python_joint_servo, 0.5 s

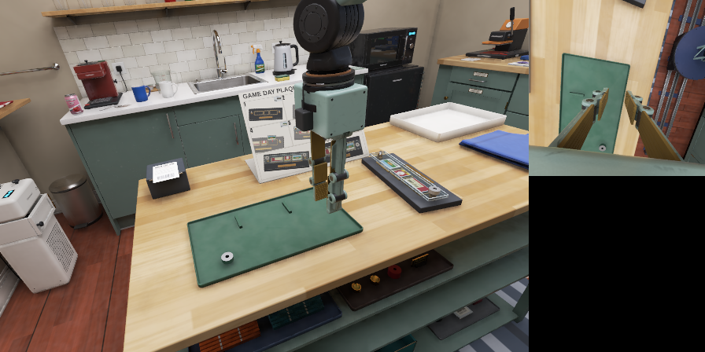R joints -25 48 98 -2 35 115, 762 341 115, 0 -2 -100, -100 -3 0, 43. Torso joints 225. Camera 331 615 464, 83 -26 -50, -34 -94 -9
arm.servo_j([-0.443, 0.831, 1.714, -0.031, 0.609, 2.011])
arm.gripper.move(0.043)
torso.move(0.225)

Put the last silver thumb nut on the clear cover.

arm.servo_j([-0.582, 0.915, 1.499, 0.003, 0.728, 1.489])
